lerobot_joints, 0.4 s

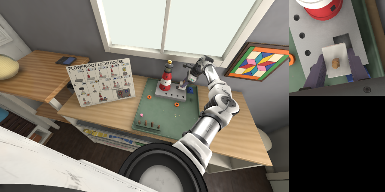R joints 36 82 -87 47 -78 83 -81, 907 -67 101, -1 34 -94, 100 1 0, 37. Torso joints 671. Base. Camera 242 24 696, 60 20 -78, 32 -95 0
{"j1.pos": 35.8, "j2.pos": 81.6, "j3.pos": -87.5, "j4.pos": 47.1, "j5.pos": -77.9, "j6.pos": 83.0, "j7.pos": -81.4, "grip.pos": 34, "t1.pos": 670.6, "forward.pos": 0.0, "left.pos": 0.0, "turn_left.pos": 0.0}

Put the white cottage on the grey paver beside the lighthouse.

{"j1.pos": 28.2, "j2.pos": 82.1, "j3.pos": -86.7, "j4.pos": 31.8, "j5.pos": -77.2, "j6.pos": 85.8, "j7.pos": -93.1, "grip.pos": 25, "t1.pos": 670.6, "forward.pos": 0.0, "left.pos": 0.0, "turn_left.pos": 0.0}
